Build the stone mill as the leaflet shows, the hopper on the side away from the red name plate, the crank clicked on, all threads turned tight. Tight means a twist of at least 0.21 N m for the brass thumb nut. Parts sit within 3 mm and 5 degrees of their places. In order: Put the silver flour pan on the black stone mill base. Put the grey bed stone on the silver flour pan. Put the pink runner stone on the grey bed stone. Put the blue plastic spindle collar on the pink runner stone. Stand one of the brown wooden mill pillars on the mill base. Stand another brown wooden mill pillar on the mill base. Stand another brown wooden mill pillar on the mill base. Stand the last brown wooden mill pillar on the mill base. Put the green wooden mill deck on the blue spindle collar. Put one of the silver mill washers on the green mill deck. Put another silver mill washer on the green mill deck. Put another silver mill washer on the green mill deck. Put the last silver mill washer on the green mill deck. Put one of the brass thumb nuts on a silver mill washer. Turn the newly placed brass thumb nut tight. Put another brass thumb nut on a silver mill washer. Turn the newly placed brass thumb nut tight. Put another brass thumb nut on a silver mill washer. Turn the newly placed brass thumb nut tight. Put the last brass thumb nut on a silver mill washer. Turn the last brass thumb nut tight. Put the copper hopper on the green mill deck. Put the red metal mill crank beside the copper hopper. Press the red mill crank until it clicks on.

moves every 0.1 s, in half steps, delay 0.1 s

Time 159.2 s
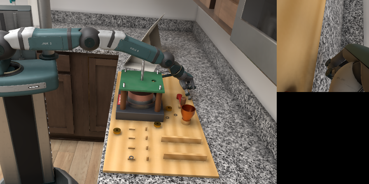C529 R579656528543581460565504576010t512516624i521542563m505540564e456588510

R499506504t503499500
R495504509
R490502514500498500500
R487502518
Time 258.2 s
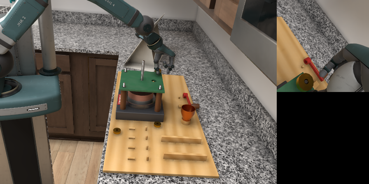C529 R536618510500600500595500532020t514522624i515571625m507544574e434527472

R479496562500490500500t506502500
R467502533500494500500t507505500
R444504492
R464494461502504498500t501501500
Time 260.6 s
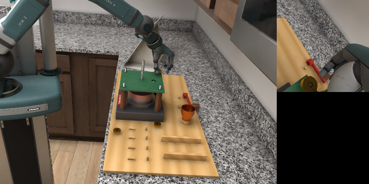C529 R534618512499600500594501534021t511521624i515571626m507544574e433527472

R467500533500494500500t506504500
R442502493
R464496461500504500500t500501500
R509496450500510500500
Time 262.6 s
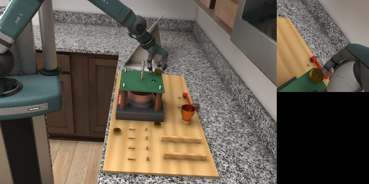C529 R529618508500600500595500532021t516523625i515574626m507544574e428523470

R536504539498496500500i500499500
R492504550500490500500
R472496555500488498500i500501500
R477496562500490500500
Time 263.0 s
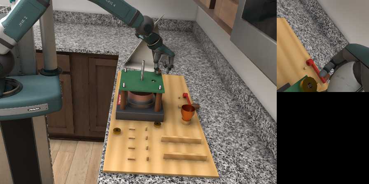C529 R535618512500600500594500533021t510521624i515571626m507544574e433527472

R467502533500494500500t506504500
R444502492t503504499
R464496461502504498500t501501500
R507496450500510500500t499500500
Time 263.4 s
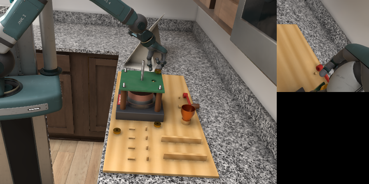C529 R527618518500600500592500538020t516522625i515571625m507544574e429524474

R526504443500512502500
R520504434500512502500i498496499
R534498458500508500500i499494499
R557496503
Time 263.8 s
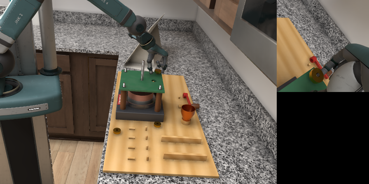C529 R529618508500600500595500532022t515522625i515574626m507544574e428523470

R536504537498496500500
R489504548500490500500
R472494555500488500500
R479496562500490500500t506502500i501500500
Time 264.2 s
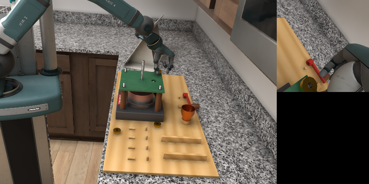C529 R536618511500600500595500533021t512522624i515571625m507544574e433527472

R467502533500494500500t506504499
R444502492
R464494461502504498500t500501500
R509496456500508500500i499500500
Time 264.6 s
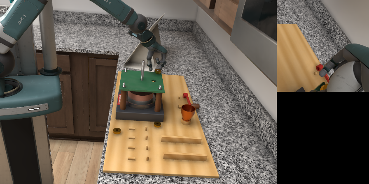C529 R527618518500600500592500538020t516523624i516571625m507544574e429524474

R537504476
R530506487500504502500
Ri499498500
R500496498i500499500
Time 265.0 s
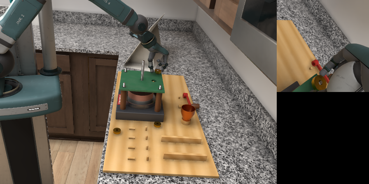C529 R530618513500600500594500535020t515523624i515572625m507544574e430525472

hold
hold
hold
hold
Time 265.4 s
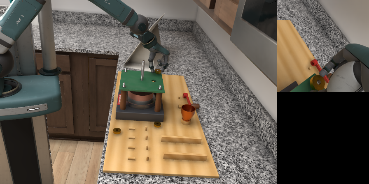C529 R530618513500600500594500534020t515523624i515571625m507544574e431525472

R493500497
R486498490500500500500
R485498466500504500500
R496500450500508500500
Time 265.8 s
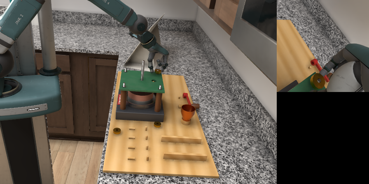C529 R529618512500600500594500534021t515523624i515573626m507544574e429524472

R532500471
R558500509i501496500
R532502538500496500500i500499500
R487502547500492500500
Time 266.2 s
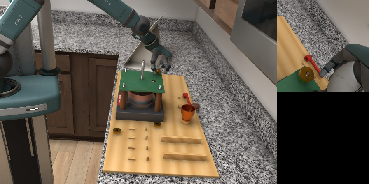C529 R534617507500600500595500531020t515523624i515571625m507544574e433526471

R472496553500490500500
R481496560500490500500t505501500
R469502533500492500500t506503500
R446502494
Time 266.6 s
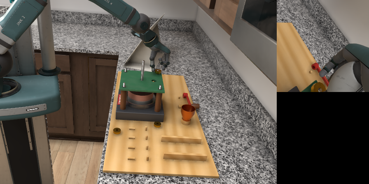C529 R532617518500600500593500537022t513520625i515571625m507544574e433527474

R466496463502504498500t500501500
R507496452502510500500t499500500
R524504446500512502500
R519506436498512502500
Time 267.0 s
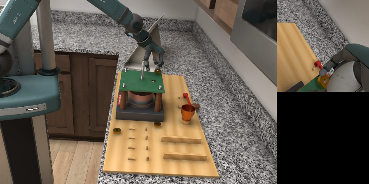C529 R525617515501600500593499537021t516522624i516573626m507544574e428523472

R532502459i499494499
R553498502
R532502536500496500500i500499500
R491502548500492500500
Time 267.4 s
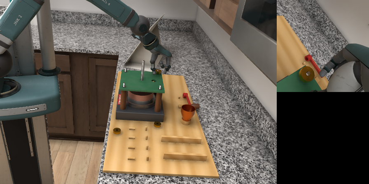C529 R534617507500600500595500531020t515522624i515571625m507544574e433526471

R474494553500490498500
R481496560500490498500
R469502533500494500500t505504500
R446502492
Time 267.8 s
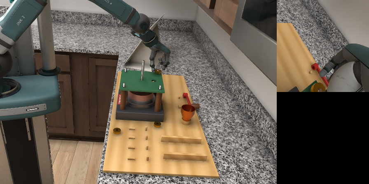C529 R532617516500600500593500536023t513519625i515571625m507544574e433527474

R466496463500504500500t500501500
R509496452500508500500
R526504445500512502500
R518506434500512502500
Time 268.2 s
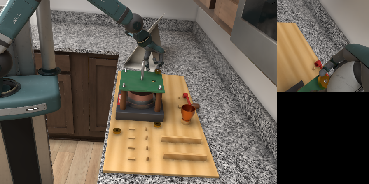C529 R526617514501600500593499536020t515523625i517572626m507544574e428523472

R532508455
R555508500i499498500
R534504535498496500500
R489500546500492500500
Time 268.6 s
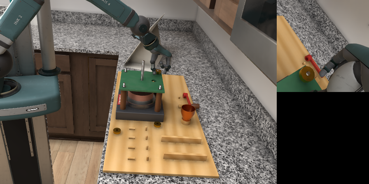C529 R534618507500600500595500531020t515523625i515571625m507544574e433526471

R474494553500490498500
R487496561500490500500t506500500
R503502546500494500500t506503500
Rt504503500
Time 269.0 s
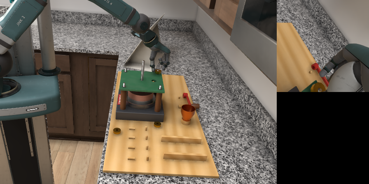C529 R532617518500600500593500537023t513520625i515571625m507544574e433527474

R496498501t501501500
hold
Rt499500500
hold
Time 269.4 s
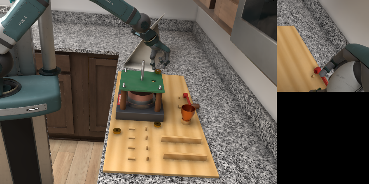C529 R532618520500600500592500538020t516523625i515571625m507544574e433528475

R500500500
R502502500
R502502502
hold
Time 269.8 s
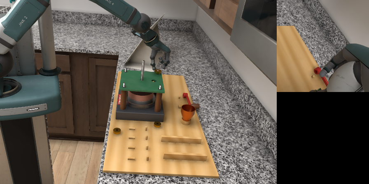C529 R533618520500600500592500538020t516522624i515571625m507544574e434528476

hold
R466498487
R439500473
R466498461500504500500
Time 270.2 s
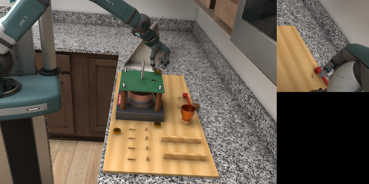C529 R531618520500600500593500538020t516522624i515571625m507544574e432527475

R514498457498506498500
R533504475493496495500
R526506488488484490500i498501500
R511502492486476486500
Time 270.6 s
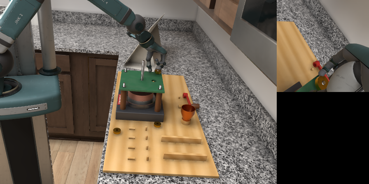C529 R529618514502600498592499538020t516522624i516571626m507544574e429524472

R502500502484474488500
R497500507482474489500
R499502504482474489500
R496500501484476488500
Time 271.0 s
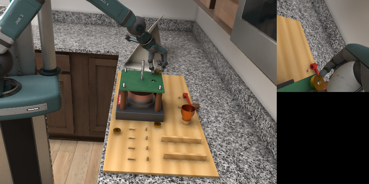C529 R531619513512599488584496554020t516522625i515571626m507544574e430525473

R494500501484478488500
R496500503486478488500
R496502503486478486500
R496502501486478486500
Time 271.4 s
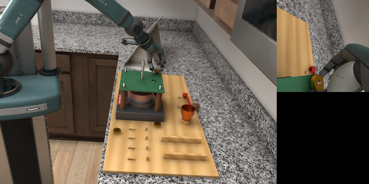C529 R530619513523595480573496568020t516522625i515571626m507544574e429524473

R496500501488482486500
R498500500493488491500
R498500500
hold
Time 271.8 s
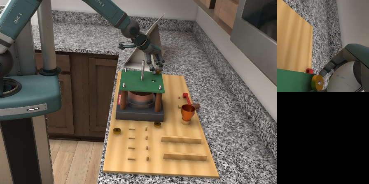C529 R530619513534591476564496577020t516522625i515571626m507544574e427523473

hold
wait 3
R498498500
hold
hold
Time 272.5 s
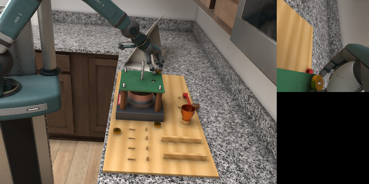C529 R530619513535590476563497578020t516522625i515571626m507544574e427523473

hold
Rt499505500i500494500
hold
Rt500505500i501494500
Rt500505500i500499500
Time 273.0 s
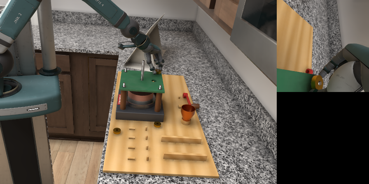C529 R530618513535591476563497578015t515526625i515568626m507544574e427523473

R500500498t501509498i502489497
Rt502525491i504473490m500500497
Rt505539481i508459479
Rt505542478i509457476m500500497
Ri509457476m500500497
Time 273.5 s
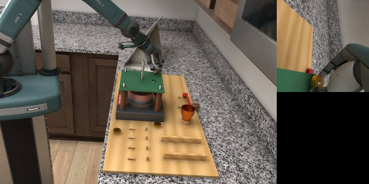C529 R530619513535591476563497577011t516529624i515566625m507544572e427523473

Ri509456476m500500497
Rt503540480m500500497
Rm500500497
hold
Rt503540479m500500497
hold
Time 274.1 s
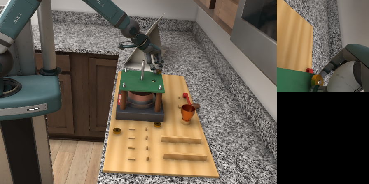C529 R530618513535591476563497577010t517530624i515567625m507544566e427523473

Ri509456475m500500497
R499500504
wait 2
R500500502505506503500
R502500502507512509500
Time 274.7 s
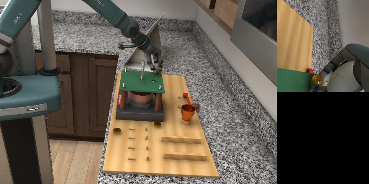C529 R530619513534591476564496577010t516530624i515567625m507544563e427523473

R504500501510514511500
R504500501510514511500
R504500499510516511500
R504500499512516510500
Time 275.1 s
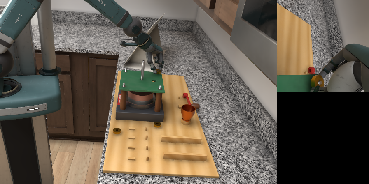C529 R530619513526594479571496571010t515530624i515566625m507544563e428524473

R504498499512518510500
R504498497511518508500
R504500497511518508500i508458477m500501499
R504498497511518508500
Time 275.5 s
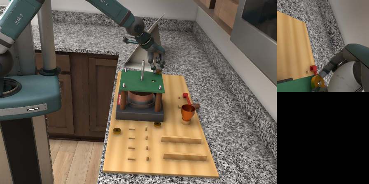C529 R530619513516598485580496560010t512529624i516565625m507544563e429524473

Rt509542478
R502500498502504502500
hold
hold
R503498495505506503500t511542478
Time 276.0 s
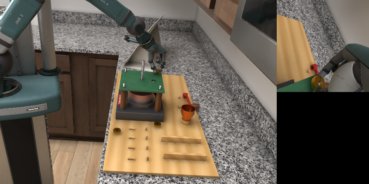C529 R530619513512599488584496554010t511530624i516565625m507545562e430525473

R503498495509514505500
R503498493511516506500
R503498493511516506500
R503498493511518506500t513542478
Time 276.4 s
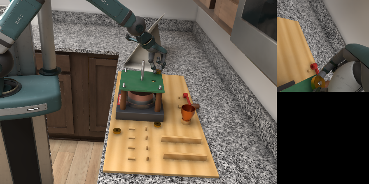C529 R530619513509599492588496548010t510530624i516565625m507545562e430525473

R503498493511516504500
R503500493507510503500
hold
Rt515542478i507460478
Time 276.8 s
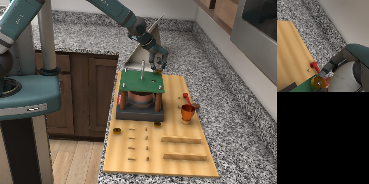C529 R530619513505600498592496539010t509530623i517564625m507545562e430525472

hold
R501498494500502502500
R501498494505508503500
R501500494510514502500t515542477
